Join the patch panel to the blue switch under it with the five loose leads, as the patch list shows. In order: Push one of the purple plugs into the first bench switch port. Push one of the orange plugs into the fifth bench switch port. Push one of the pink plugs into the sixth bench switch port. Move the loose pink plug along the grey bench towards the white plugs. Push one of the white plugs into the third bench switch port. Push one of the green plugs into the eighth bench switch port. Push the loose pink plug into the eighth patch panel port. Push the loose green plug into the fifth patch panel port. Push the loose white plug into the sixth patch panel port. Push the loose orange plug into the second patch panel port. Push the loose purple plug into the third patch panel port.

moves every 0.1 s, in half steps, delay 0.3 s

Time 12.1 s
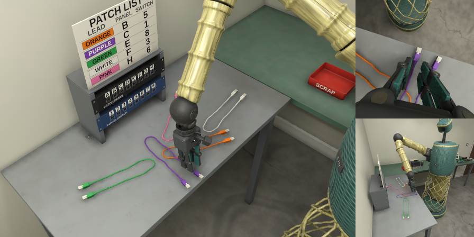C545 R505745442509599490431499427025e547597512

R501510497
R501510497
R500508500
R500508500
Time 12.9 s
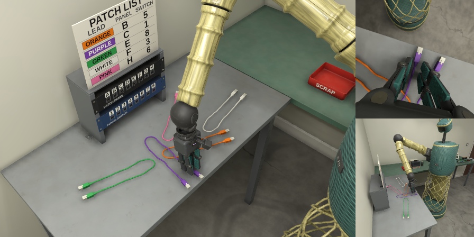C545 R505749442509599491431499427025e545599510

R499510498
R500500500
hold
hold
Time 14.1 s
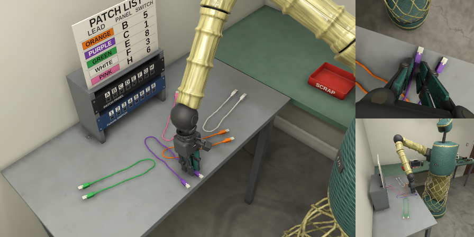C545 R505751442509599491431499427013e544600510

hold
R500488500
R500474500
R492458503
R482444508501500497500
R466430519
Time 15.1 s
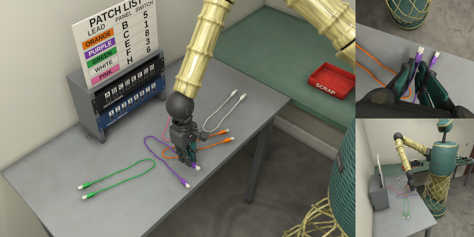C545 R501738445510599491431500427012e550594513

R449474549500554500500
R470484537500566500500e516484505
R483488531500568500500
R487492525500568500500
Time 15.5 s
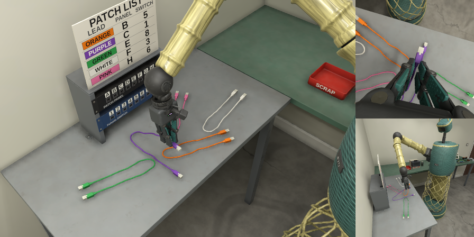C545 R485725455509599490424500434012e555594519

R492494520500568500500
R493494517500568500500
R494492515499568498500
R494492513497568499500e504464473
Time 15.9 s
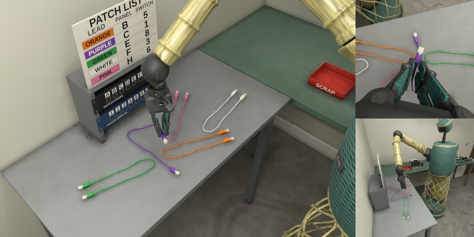C545 R480722463503599486402500479012e559589519

R493494511498568501500e501462466
R490494508498568501500
R489494504500568500500
R488492502501568502500
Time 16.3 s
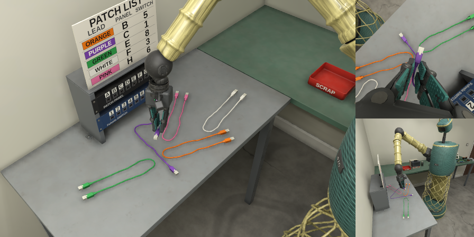C545 R479721466496599485405501531012e560581514

R487494500501568502500
R485494499498568501500
R483494499500568500500
R479494499501568502500
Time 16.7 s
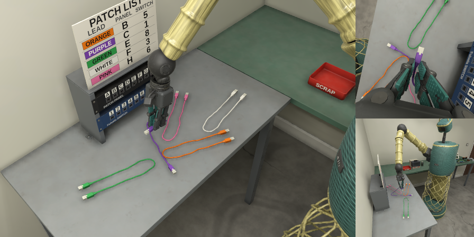C545 R476719468487599488432500574012e558572501

R477494495501568502500
R475494494501568502500
R471494495502566499500
R466494494502566499500
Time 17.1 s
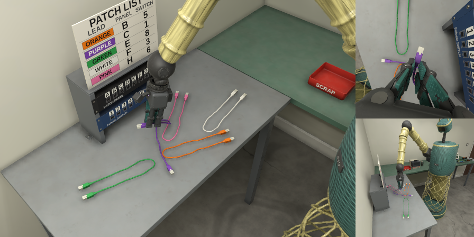C545 R472718468482598496478500598012e554565481

R460496492503568501500
R449506493503568501500e463530407
R441518499500564500500e453546423
R439536518500544500500e449558460
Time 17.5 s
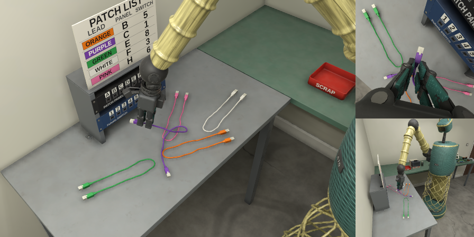C545 R466717467481598506529500596012e548563458

R444550535500520500500e452562501
R456546540e463554523
R467530534501502502500e477538525
R483512518e488518515
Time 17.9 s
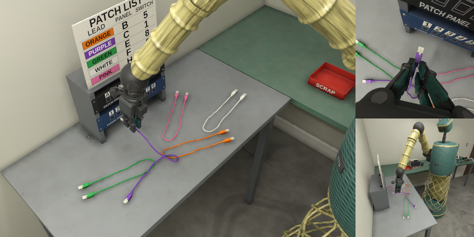C545 R454720467486598514568500574012e538573443

R497502505e497504505
Re502498499
hold
hold
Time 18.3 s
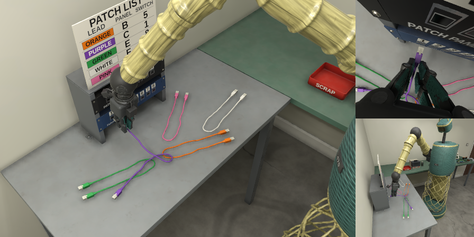C545 R446728473486598514570500571012e532582447

R497500497501498504500
R496500493504498505500
R494500496504500505500
R494500502
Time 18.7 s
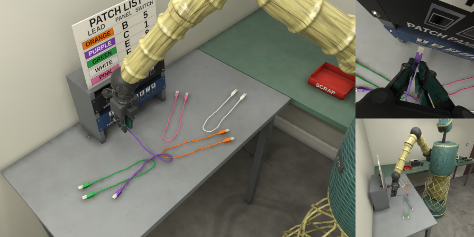C545 R446728474486598514570500571012e532581447

R492500507500500500500
R490500509
R490500509
R492500507
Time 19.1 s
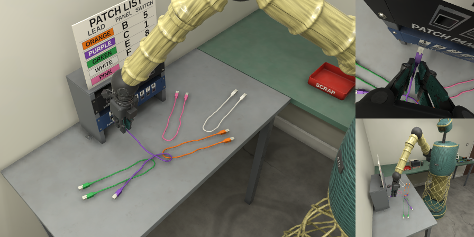C545 R445728473483597516570500572012e532582445

hold
R494500506
hold
hold
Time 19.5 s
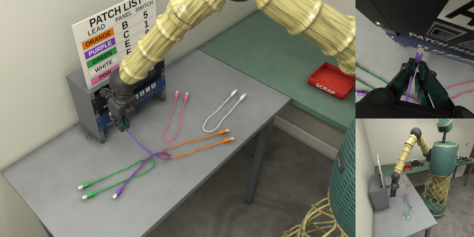C545 R444728475484597516570500572013e531583446

R486500515
R477500525
R478502522
hold
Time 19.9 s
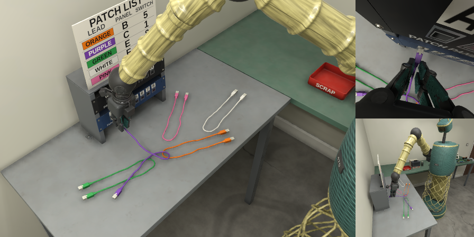C545 R443728475484597516570500572012e531583446

hold
hold
R494504506503500503510
R497504503
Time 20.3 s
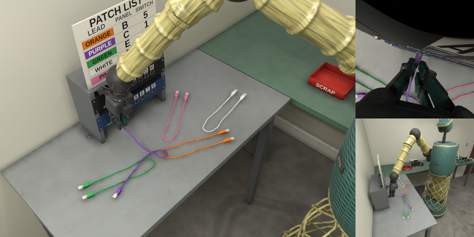C545 R442727477484598515570500572013e531584449

R502504499500500500500
R503494497
R510474491
R519458481500500500507
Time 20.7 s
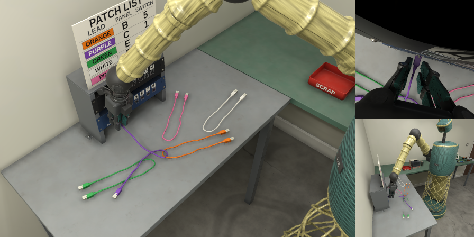C545 R441728478483597516570500572023e530584448

R539448464500504500500
R562448450498510501524
R586460459496528499500
R601474481491546499524
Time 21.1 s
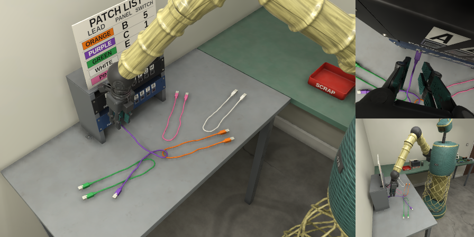C545 R444722475483597516570501571030e533580446

R599488501489558497500
R589496515488564496500
R584500519490568495500
R580504520492568494500
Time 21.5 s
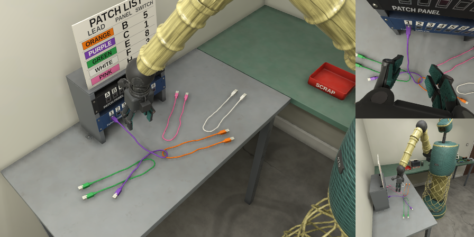C545 R463714468486598515585504552066e543567436

R582506519494568496500
R580510520496566495500
R580514520498566494500
R578516519498566494500e499500492
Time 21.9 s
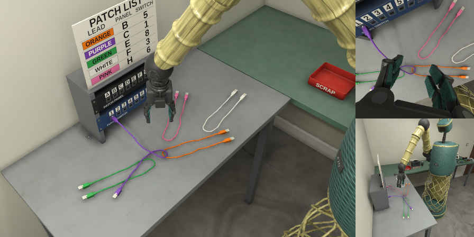C545 R481715472496599512600504504065e548562432

R578518519500566494500e497500505
R578522521500568494500e494506500
R576526519502566493500e491510505
R577530517504564492500e487514504
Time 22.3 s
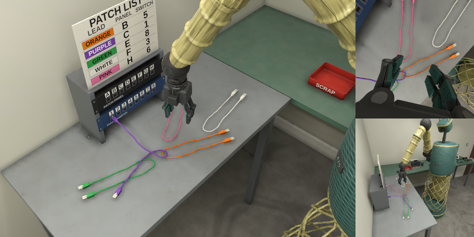C545 R498718476504599510589501455065e549562428

R584544519506560492500e476526504
R585560521506552494500
R569570517505534496500
R552574512503516497500
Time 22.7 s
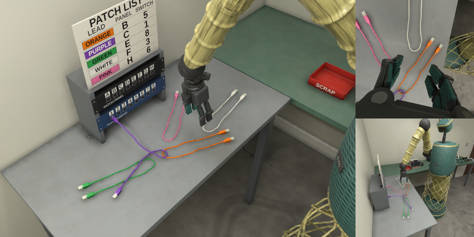C545 R516724480513599507556498417065e547563429

R536564507501506497500
R522548503
R511526501
hold
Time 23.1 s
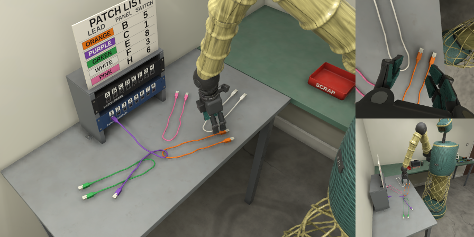C545 R530740484518598507537500407065e539572435

hold
hold
R489502491499502504460
R478504484498502507460
